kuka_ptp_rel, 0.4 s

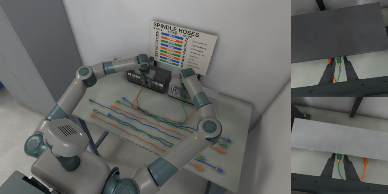R joints 108 36 -100 76 -86 83 -139, 770 -277 65, 25 -1 -97, -3 -100 0, 29. L joints 104 6 -94 60 92 -86 52, 779 -2 63, 25 -1 -97, -3 -100 0, 29. Torso joints 511. Base. Camera -85 -398 1006, 60 29 -75, 43 -90 0

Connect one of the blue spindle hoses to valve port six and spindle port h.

R: PTP_REL {A1 0.56, A2 0.00, A3 0.25, A4 -0.05, A5 0.23, A6 0.44, A7 -0.04}
R: GRIP(19.3)
L: PTP_REL {A1 0.56, A2 -0.09, A3 0.33, A4 -0.39, A5 0.31, A6 -0.61, A7 -0.32}
L: GRIP(19.5)
